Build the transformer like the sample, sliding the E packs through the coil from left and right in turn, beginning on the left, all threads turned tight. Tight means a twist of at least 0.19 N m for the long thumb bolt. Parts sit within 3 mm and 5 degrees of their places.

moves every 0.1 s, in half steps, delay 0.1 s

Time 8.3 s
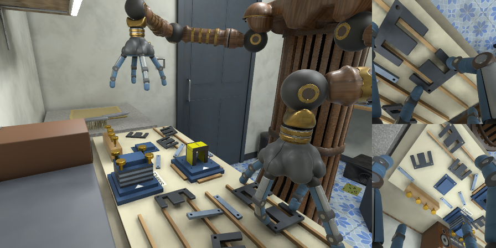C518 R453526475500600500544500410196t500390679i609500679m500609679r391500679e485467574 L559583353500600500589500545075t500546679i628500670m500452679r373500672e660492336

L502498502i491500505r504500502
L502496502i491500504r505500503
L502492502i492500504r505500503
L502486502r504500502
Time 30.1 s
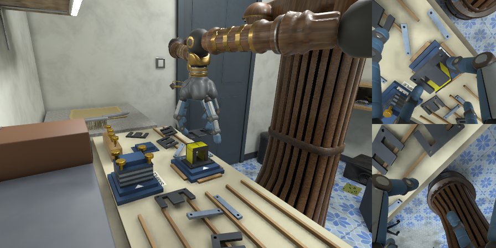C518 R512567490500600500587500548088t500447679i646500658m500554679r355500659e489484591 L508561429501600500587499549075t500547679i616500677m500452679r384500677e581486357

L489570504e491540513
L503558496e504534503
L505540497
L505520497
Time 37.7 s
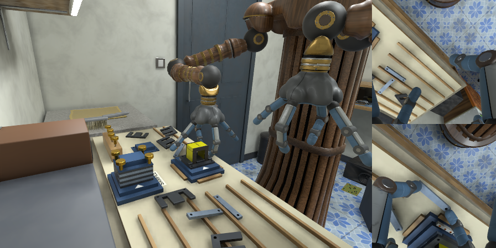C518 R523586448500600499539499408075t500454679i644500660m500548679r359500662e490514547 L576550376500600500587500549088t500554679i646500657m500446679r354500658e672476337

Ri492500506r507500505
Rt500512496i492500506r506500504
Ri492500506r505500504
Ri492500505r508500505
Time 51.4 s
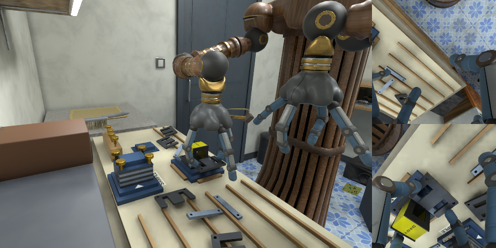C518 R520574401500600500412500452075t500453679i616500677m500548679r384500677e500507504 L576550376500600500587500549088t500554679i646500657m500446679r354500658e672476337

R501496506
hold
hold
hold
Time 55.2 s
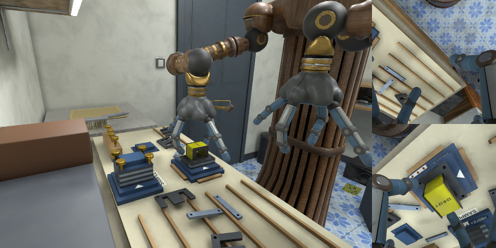C518 R506572428497600507435503424088t500446679i646500657m500554679r354500657e490503526 L576550376500600500587500549088t500554679i646500657m500446679r354500658e672476337

R452508593517436497500e482478553
R458518582517446497500e488486540
R474526550511468498500
R492528521504488499500
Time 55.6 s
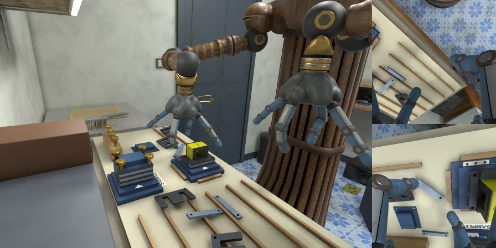C518 R497575444494599515467512406088t500446679i646500657m500554679r354500657e487500537 L576549376500600500587500549088t500554679i646500657m500446679r354500658e672476337

R501518506
R502506502502500500500
hold
hold
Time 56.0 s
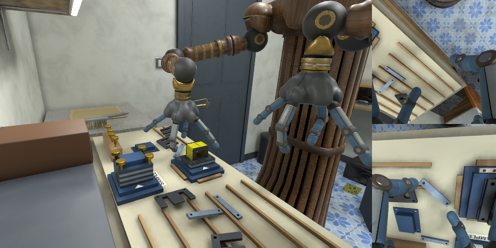C518 R496578445495599516470514406088t500446679i646500657m500554679r354500657e487501537 L576550376500600500587500549088t500554679i646500657m500446679r354500658e672476337

R500510502
R500524500
R500528500
R500522500
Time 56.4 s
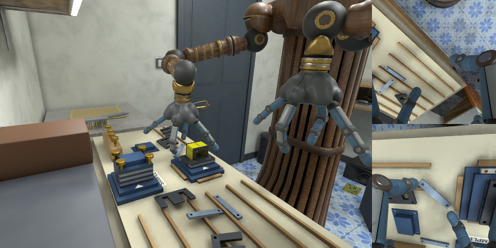C518 R496582444495599516470514406088t500446679i646500657m500554679r354500657e488504536 L576550376500600500587500549088t500554679i646500657m500446679r354500658e672476337

R502512502
hold
hold
Rt500503500m500498500
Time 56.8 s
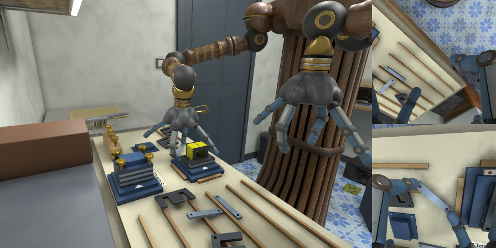C518 R496584444495599516470514406088t500446679i646500657m500554679r354500657e488505536 L576550376500600500587500549088t500554679i646500657m500446679r354500658e672476337

Rt500509500m500492500
Rt500512500m500488500
Rt500511500m500488500
Rt500504498i498500502m500493498r502500502
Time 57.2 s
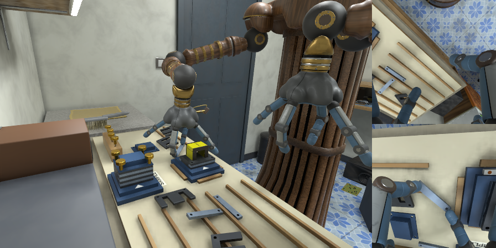C518 R496584444494599516470514406075t500454680i646500657m500548680r354500657e488504536 L576550376500600500587500549088t500554679i646500657m500446679r354500658e672476337

Rt500508496i495500505m500487495r507500506
Rt500512494i492500506m500481492r507500506
Ri492500506r508500506
Ri492500506r508500506
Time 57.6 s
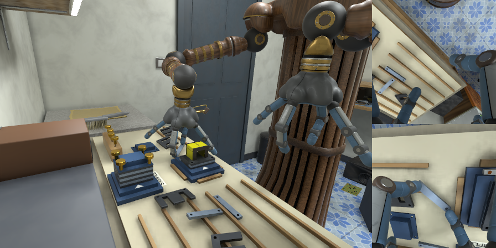C518 R496584444494599516470514406075t500454678i637500664m500548679r362500664e488505536 L576550376500600500587500549088t500554679i646500657m500446679r354500658e672476337

Ri492500505r508500506
Ri492500505r508500505
Ri492500505r508500505
Ri492500505r508500505
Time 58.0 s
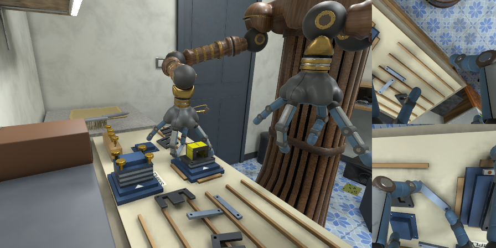C518 R496584444494599516470514406075t500454678i628500670m500548679r372500671e488505536 L576550376500600500587500549088t500554679i646500657m500446679r354500658e672476337

R502498502i492500505r508500505
R502494502i491500504r509500505
R502492502i491500504r506500503
R502488502
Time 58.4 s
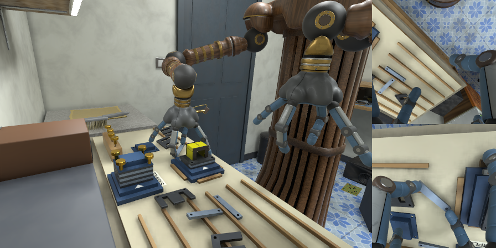C518 R496584444494599516470514406075t500454678i618500675m500548679r380500676e488504536 L576550376500600500587500549088t500554679i646500657m500446679r354500658e672476337

R502482502r503500501
R502472500500492498500e496478491
R505462497501478496500
R509450487500450492500
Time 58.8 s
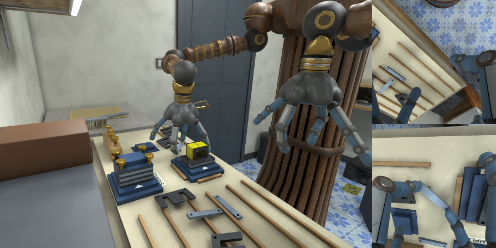C518 R497578444494599516478514404075t500454678i616500676m500548679r384500677e487500536 L576550376500600500587500549088t500554679i646500657m500446679r354500658e672476337

R514444478499422485500
R515440474499408485500e496458479
R517444475499406485500e496454477
R517450475498406487500e498462477
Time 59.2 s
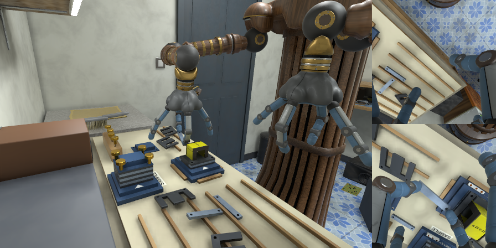C518 R500566438496599512543513410075t500454678i616500677m500548679r384500677e486491532 L576550376500600500587500549088t500554679i646500657m500446679r354500658e672476337

R517458475498404487500e502476478
R517468475498404489500e502478478
R517476477496406489500e502482480
R517486477496406491500e504492480 Le494496499
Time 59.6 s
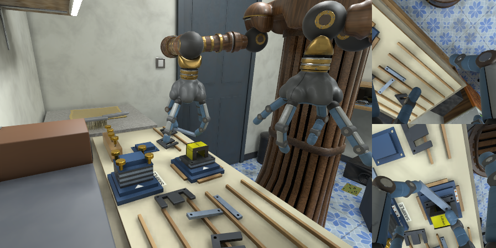C518 R504559431497600508593505463075t500454678i616500677m500548679r384500677e486486529 L576550376500600500587500549088t500554679i646500657m500446679r354500658e672476337

R517492475495406493500e506498481
R517502475497406493500e506502479
R517510477497408495500e506506479
R514528482496428497500e505512487
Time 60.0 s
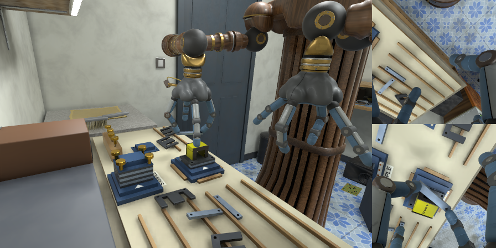C518 R507559425498600504594500533075t500454678i616500677m500548679r384500677e487486524 L576550376500600500587500549088t500554679i646500657m500446679r354500658e672475337

R505556493496464497500e505530493
R502566500e507542497
R499550504e505528497
R501530504e503514496
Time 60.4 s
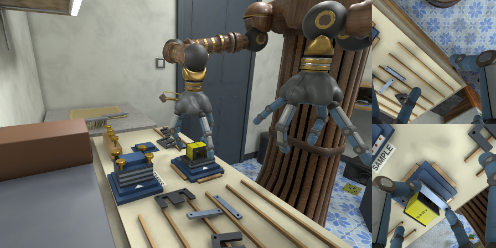C518 R508572424499600503588499548075t500454678i616500677m500548679r384500677e488492524 L576550376500600500587500549088t500554679i646500657m500446679r354500658e672475337

R502510502e503512496
Re503508496
hold
R501498504
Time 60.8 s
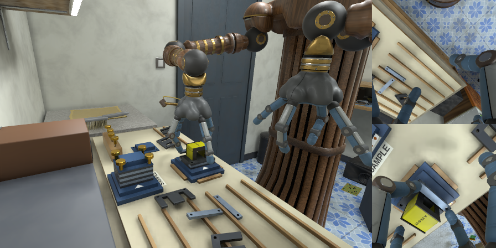C518 R508573424499600503588499548075t500454678i616500677m500548679r384500677e489493524 L576550376500600500587500549088t500554679i646500657m500446679r354500658e672475337

R504502503500498502500
R506506499
R507508495
R507508497
